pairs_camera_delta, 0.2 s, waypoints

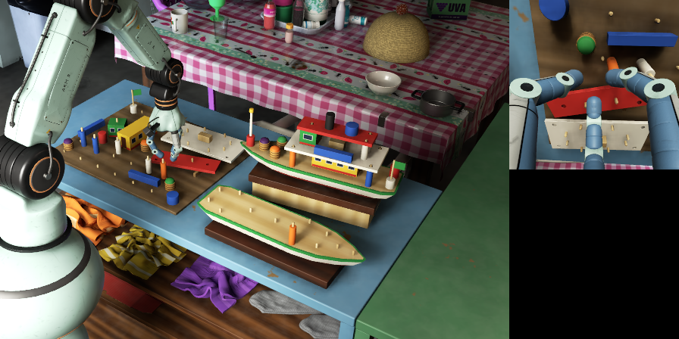R -234 -46 1823, -2 82 57, -56 -48 68, 29, tips 0 -22 146, 19 11 147, -20 11 147. Base. Camera 1124, 3 -82 -57

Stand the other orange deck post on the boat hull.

position x=-20 y=-4 z=+20 rotation rx=+0.4 ry=-0.2 rz=+0.2 index index_x=+0 index_y=+0 index_z=+0 middle middle_x=+0 middle_y=+0 middle_z=+0 | base forward=+0 left=+0 turn_left=+0.0
